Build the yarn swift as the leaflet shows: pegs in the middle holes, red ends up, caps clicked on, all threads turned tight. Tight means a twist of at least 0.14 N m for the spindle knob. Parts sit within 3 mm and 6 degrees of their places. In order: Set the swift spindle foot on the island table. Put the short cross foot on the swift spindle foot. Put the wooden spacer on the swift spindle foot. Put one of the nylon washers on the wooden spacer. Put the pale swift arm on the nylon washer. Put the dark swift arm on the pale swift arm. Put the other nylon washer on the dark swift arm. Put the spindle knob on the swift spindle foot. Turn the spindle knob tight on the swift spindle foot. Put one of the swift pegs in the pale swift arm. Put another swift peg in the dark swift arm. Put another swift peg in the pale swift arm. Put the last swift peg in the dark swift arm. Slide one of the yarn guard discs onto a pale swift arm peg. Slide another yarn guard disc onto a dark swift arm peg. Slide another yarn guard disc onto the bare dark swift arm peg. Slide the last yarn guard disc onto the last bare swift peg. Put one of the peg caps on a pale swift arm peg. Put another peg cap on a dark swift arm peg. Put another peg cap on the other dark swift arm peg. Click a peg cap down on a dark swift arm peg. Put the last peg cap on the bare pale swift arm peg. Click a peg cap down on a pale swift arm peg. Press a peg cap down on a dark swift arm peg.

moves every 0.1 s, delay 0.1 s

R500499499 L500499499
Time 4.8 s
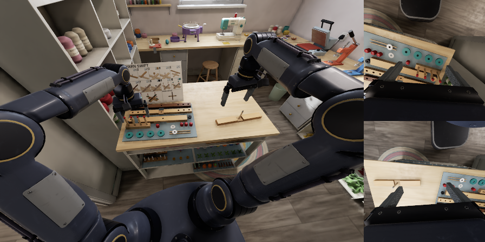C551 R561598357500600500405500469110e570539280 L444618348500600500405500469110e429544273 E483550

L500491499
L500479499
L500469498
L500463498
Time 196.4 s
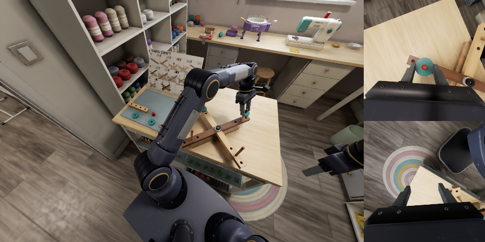C554 R619618281500600500403500476070e585539213 L590639364526591469424500435044e516567333 E537554

L499527499
L499521500
L499514500500500500516
hold
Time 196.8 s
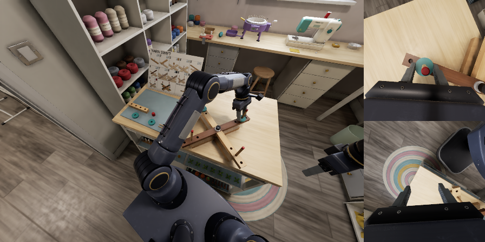C554 R619618281500600500403500476070e585539213 L590650364526591469424500435044e518570335 E537554

hold
L499499500
hold
hold
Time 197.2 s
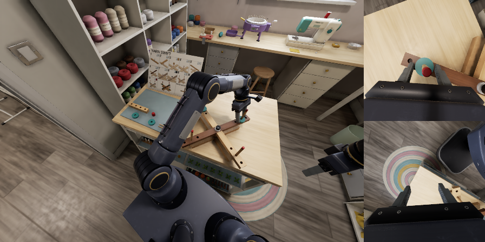C554 R619618281500600500403500476070e585539213 L590652364526591469424500435059e518571335 E537554

L499499499
hold
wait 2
L498485500
L497470500
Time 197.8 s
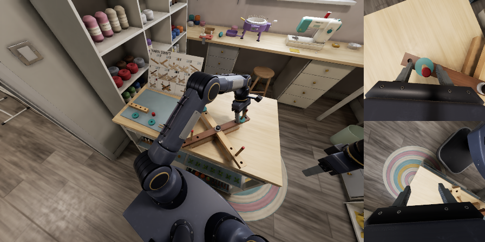C554 R619618281500600500403500476070e585539213 L590652364526591469424500435060e518571335 E537554

L491458500500501500500
L483454501500502500500
L470460503500505500500
L458475504500507500500
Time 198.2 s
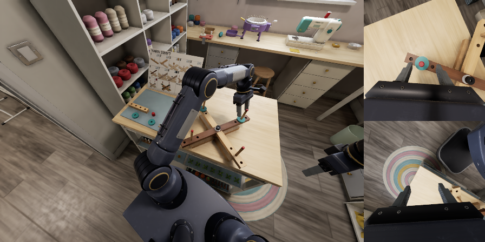C554 R619618281500600500403500476070e585539213 L587636364526591469423500436060e513564333 E537554

L450492505500508500500
L446504506500508500500
L445508506500509500500
L446508506500509500500
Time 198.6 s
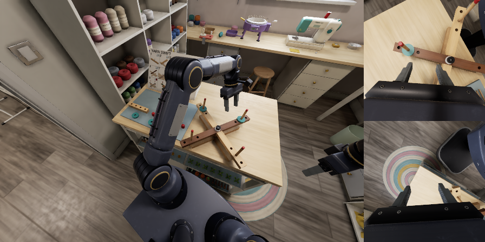C554 R619618281500600500403500476070e585539213 L566631367523592467416501445060e500556332 E537554

L446508506500509501500
L444509506500509501500
L444509505499509500500
L443509506499509500500
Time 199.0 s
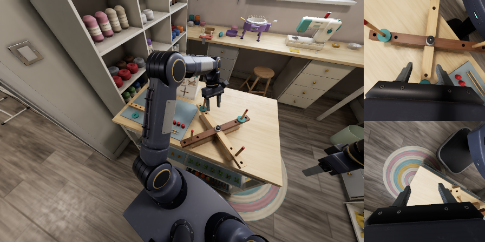C554 R619618281500600500403500476070e585539213 L543635369518592464410501457060e488552332 E537554

L444509506500508501500
L444510506500508501500
L446510505500509500500
L445511506500509500500
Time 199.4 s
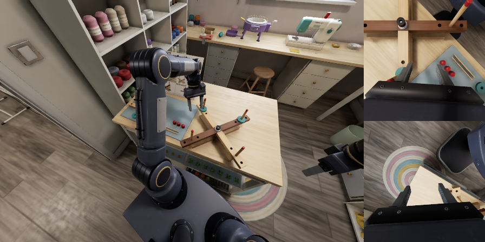C554 R619618281500600500403500476070e586539213 L521638371514591462406500467060e478551332 E537554

L445511506500509501500
L446511506500508501500
L445511506500509500500
L446510506500509500500
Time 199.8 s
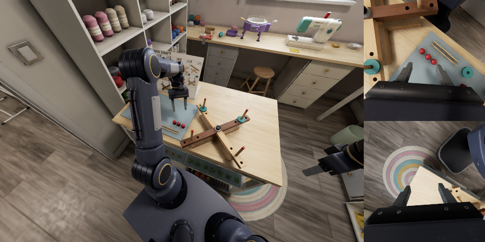C554 R619618281500600500403500476070e586539213 L494644374508591460402500482060e470551332 E537554

L446510506501508501500
L445511506501508501500
L445511506500509500500
L445511506500509500500
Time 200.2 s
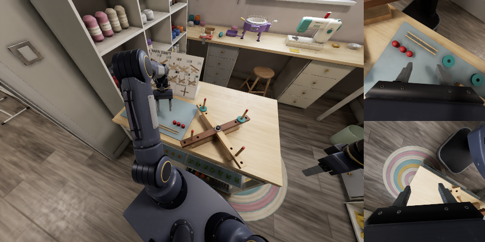C554 R619618281500600500403500476070e586539213 L470649377502592460400500495060e464554334 E537554

L445511506500509500500
L445511506500509500500
L446511506500508501500
L447510506501508501500
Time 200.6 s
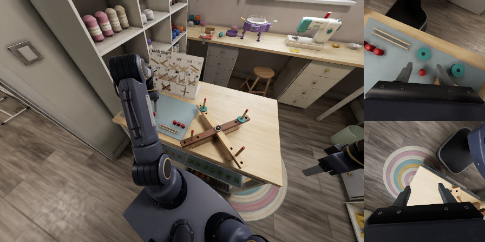C554 R619618281500600500403500476070e586539213 L446654379498591459400501509060e458559338 E537554

L452509505501508500500
L457508504500507500500
L467506504500505501500
L479504502501503501500
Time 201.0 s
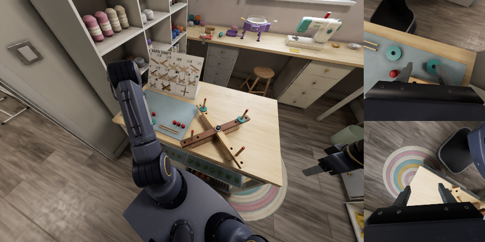C554 R619618281500600500403500476070e586539213 L424659382493591460402501520060e452565342 E537554

L490501500501502500500
L497500499
hold
hold
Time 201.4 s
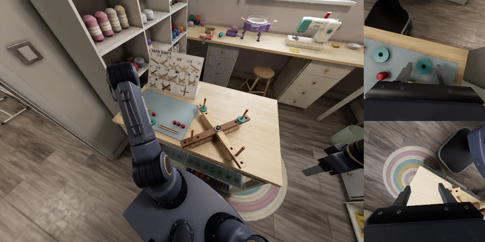C554 R619618281500600500403500476070e586539213 L419660382491591460403501523060e450567343 E537554

hold
hold
L501498499
hold
L501499499
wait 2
L500509499500500501500
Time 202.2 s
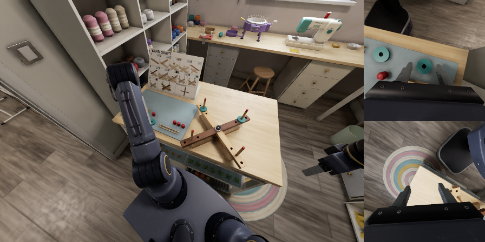C554 R619618281500600500403500476070e586539213 L419660382491591461403501523060e450567343 E537554

L500519499
L500520499
L500515499500500500460
L500508499500500500460
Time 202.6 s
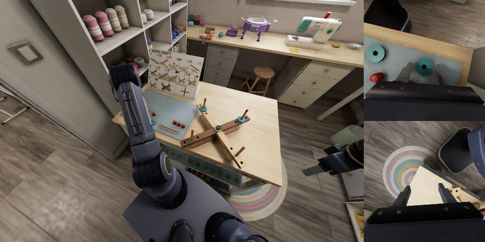C554 R619618281500600500403500476070e586539213 L419667383490591460403500523060e450570345 E537554

L500503499500500500460
L500501499500500500460
L501500499500500500490
L501500499500500500490
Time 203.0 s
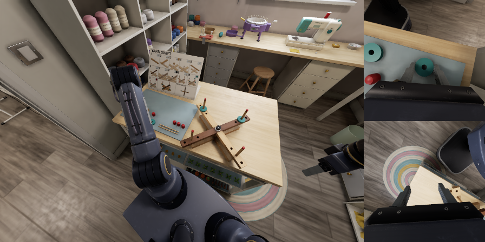C554 R619618281500600500403500476070e586539213 L419669383490591460403500523046e450572346 E537554

L500500499501500500490
hold
hold
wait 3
L502488498
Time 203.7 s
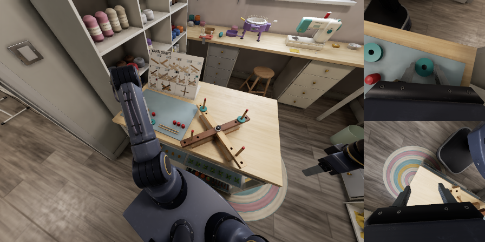C554 R619618281500600500403500476070e586539213 L419669383490591460403500523046e450572346 E537554

L506476495
L519470487
L532472480
L539473476
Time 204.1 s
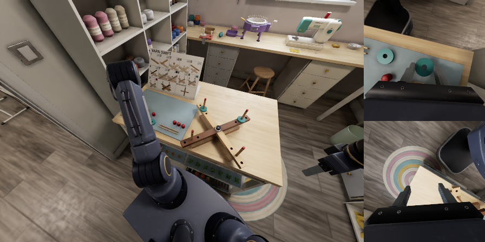C554 R620617281500600500403500476070e586539213 L425660379490592461403499523046e452565341 E537554

L540475476499500500500
L540475475
L541476474
L541479474
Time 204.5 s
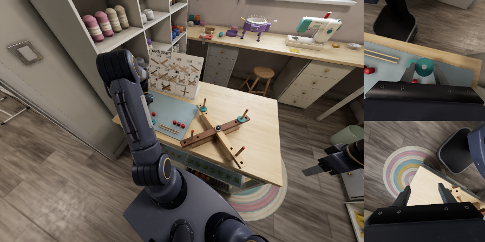C554 R619618281500600500403500476070e586539213 L442649369489591461403499524046e457552330 E537554

L543481474
L542482475
L543482474
L542482473
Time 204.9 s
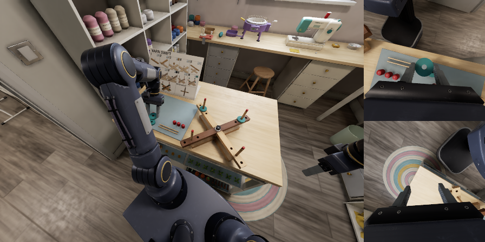C554 R619618281500600500403500476070e586539213 L461641359489591461403499524046e459544318 E537554

L543482474
L543482474
L541483474
L542483474
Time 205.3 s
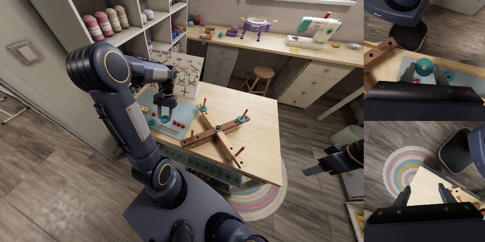C554 R619618281500600500403500476070e586539213 L480633348489591461403499524046e458541310 E537554

L543484474
L543486473
L542488474
L539491476
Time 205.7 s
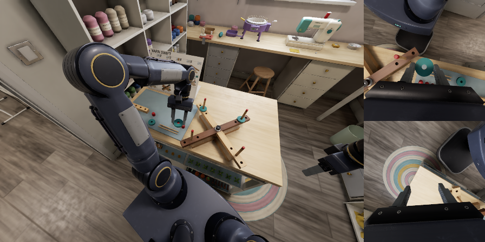C554 R619618281500600500403500476070e586539213 L499627337489591461403499523046e458539307 E537554

L533494480
L525496484
L517498489
L509500494
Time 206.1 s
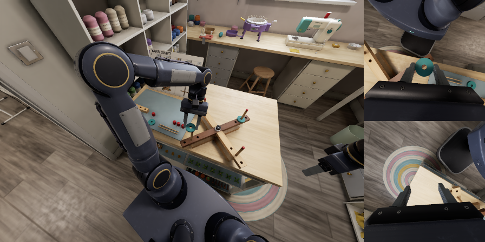C554 R619618281500600500403500476070e586539213 L512625329490591460403499523046e462539308 E537554

hold
hold
hold
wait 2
L498500500
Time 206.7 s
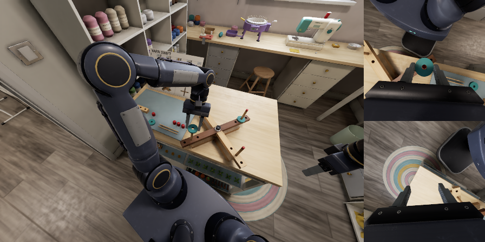C554 R619618281500600500403500476070e586539213 L514625328490591460403499523046e463539309 E537554

hold
hold
hold
L499505500
